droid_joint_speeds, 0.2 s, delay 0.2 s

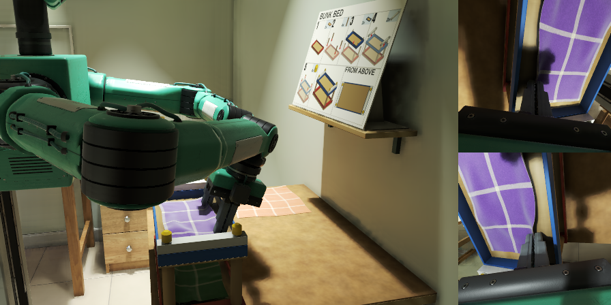R joints 91 62 -98 116 -78 95 -36, 440 -314 156, -34 0 -94, 94 -1 -34, 2. L joints 83 -1 -89 86 102 -91 -4, 441 -148 153, -34 0 -94, -94 1 34, 2. Torso joints 623. Base. Camera 292 -1020 518, 22 94 -26, 97 -23 0

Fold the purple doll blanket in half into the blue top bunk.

[0.00, 0.00, 0.00, 0.00, 0.00, 0.00, -0.01, 1.00, 0.00, 0.00, 0.00, 0.00, 0.00, 0.00, 0.00, 1.00, 0.001, 0.000, 0.000, 0.00]
